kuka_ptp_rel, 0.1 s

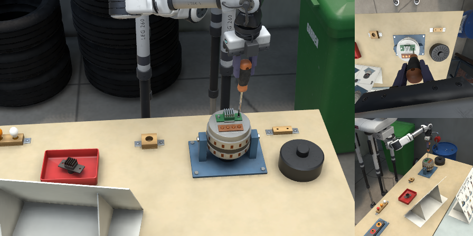R joints 44 115 -69 102 119 -103 54, 664 108 318, 1 0 -100, -20 98 0, 31. Torso joints 657. Base. Camera 1876 -158 1261, -74 5 -67, 8 100 0

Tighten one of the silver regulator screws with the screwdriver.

PTP_REL {A1 -0.18, A2 -0.02, A3 0.10, A4 -0.25, A5 -0.04, A6 -0.41, A7 -0.88}
GRIP(21.9)
